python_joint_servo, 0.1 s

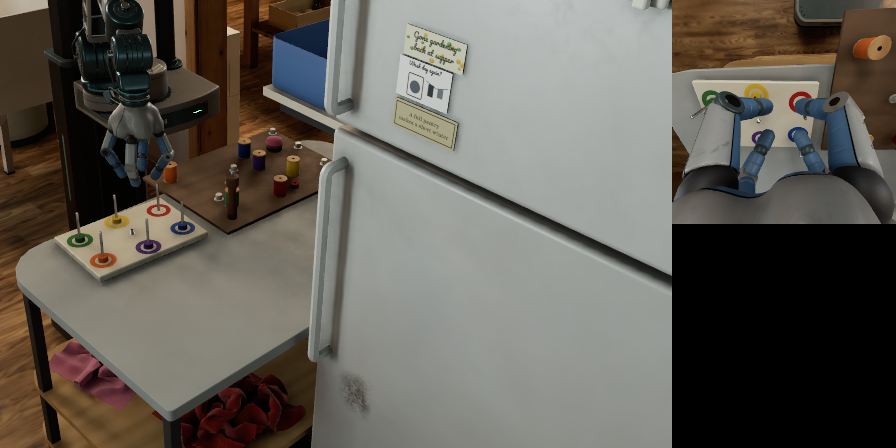R joints 62 -41 14 105 1 61 -67, 479 -284 120, 0 -1 -100, 71 70 -1, 47, tips 0 -33 157, 33 0 158, 0 33 157, -32 0 157. Torso joints 530. Camera 1808 -1103 988, -57 62 -54, 70 71 7
arm.servo_j([1.091, -0.724, 0.241, 1.832, 0.023, 1.059, -1.166])
arm.gripper.move(0.047)
arm.move_thumb(0.000, -0.033, 0.157)
arm.move_index(0.033, 0.000, 0.158)
arm.move_middle(0.000, 0.033, 0.157)
arm.move_ring(-0.032, 0.000, 0.157)
torso.move(0.530)

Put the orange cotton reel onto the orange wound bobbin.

arm.servo_j([1.082, -0.804, 0.094, 2.035, 0.006, 1.012, -1.019])
arm.move_middle(0.000, 0.033, 0.158)
